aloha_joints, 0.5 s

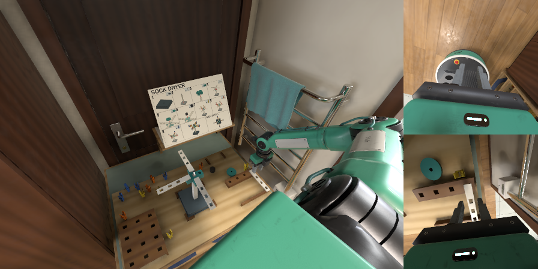R joints 17 79 -55 84 82 -51 14, 399 -643 893, 0 0 -100, -19 -98 0, 33. L joints -50 -3 27 98 -157 53 -123, 4 401 704, 0 0 -100, 100 3 0, 30. Torso joints 859. Base. Head -38 42. Camera 117 -54 1658, 59 -46 -66, -61 -79 0
[-0.876, -0.060, 0.467, 1.718, -2.739, 0.928, -2.147, 0.27, 0.289, 1.378, -0.954, 1.461, 1.423, -0.898, 0.252, 0.30, 0.859, 0.000, 0.000, 0.000, -0.656, 0.725]

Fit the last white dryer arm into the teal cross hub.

[-0.876, -0.061, 0.467, 1.719, -2.740, 0.929, -2.147, 0.27, 0.285, 1.359, -0.956, 1.444, 1.418, -0.889, 0.239, 0.30, 0.859, 0.000, 0.000, 0.000, -0.655, 0.726]
